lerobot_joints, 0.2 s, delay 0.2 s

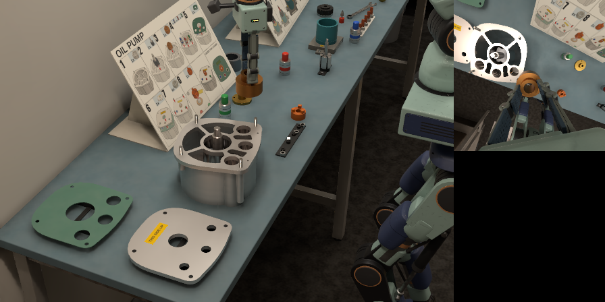R joints -27 22 2 95 -1 64 -8, 461 239 255, -1 0 -100, 61 -79 0, 41. Torso joints 387. Base. Camera -124 1621 1101, 34 -73 -59, -91 -42 -1
{"j1.pos": -27.3, "j2.pos": 22.0, "j3.pos": 2.1, "j4.pos": 94.8, "j5.pos": -0.7, "j6.pos": 63.6, "j7.pos": -8.2, "grip.pos": 30, "t1.pos": 386.9, "forward.pos": 0.0, "left.pos": 0.0, "turn_left.pos": 0.0}

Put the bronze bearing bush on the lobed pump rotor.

{"j1.pos": -33.8, "j2.pos": 30.8, "j3.pos": 3.9, "j4.pos": 77.1, "j5.pos": -1.8, "j6.pos": 72.0, "j7.pos": -0.2, "grip.pos": 23, "t1.pos": 387.2, "forward.pos": 0.0, "left.pos": -0.2, "turn_left.pos": 0.0}
